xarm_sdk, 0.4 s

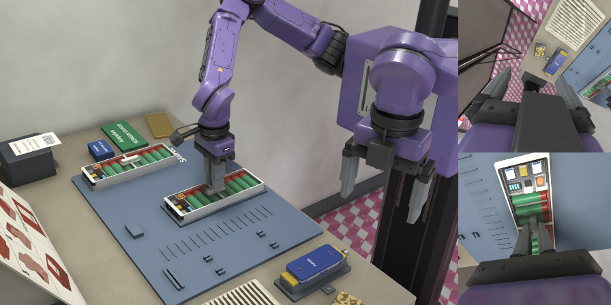R 512 -185 863, -1 0 -100, -4 -100 0, 17. L 522 256 1067, 0 0 -100, 27 -96 0, 94. Base. Camera 1071 599 1505, -52 -68 -51, -79 61 0
right.set_servo_cartesian([511.9, -184.7, 862.5, 179.9, 0.3, -2.5])
right.set_gripper_position(157)
left.set_servo_cartesian([522.3, 255.6, 1067.5, 180.0, 0.2, 15.8])
left.set_gripper_position(850)
base.move(0.0, 0.0, 0.0)

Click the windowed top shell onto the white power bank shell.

right.set_servo_cartesian([481.7, -189.3, 921.8, 179.9, 0.4, -2.5])
left.set_servo_cartesian([522.2, 255.6, 1067.3, 180.0, 0.2, 15.8])
base.move(-0.1, 0.0, 0.0)
